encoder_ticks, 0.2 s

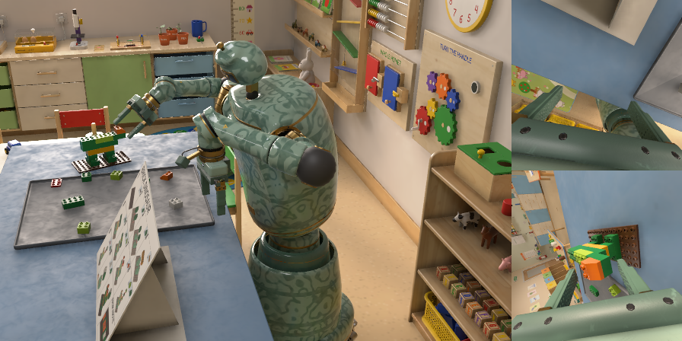R joints 131 115 -104 135 -120 56 91, 481 -436 113, 81 13 -58, -57 -9 -82, 68. L joints 163 70 -118 131 158 -119 99, 393 299 163, 0 0 -100, 0 -100 0, 110. Torso joints 152. Base. Camera 819 1598 893, -35 -83 -43, -92 39 0
3540,3354,859,3582,680,2681,3088,68,3899,2848,701,3539,3851,690,3169,110,152,0,0,2048

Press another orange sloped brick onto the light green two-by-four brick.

3564,3376,861,3592,691,2712,3058,68,3895,2848,700,3539,3846,693,3167,110,154,0,0,2048
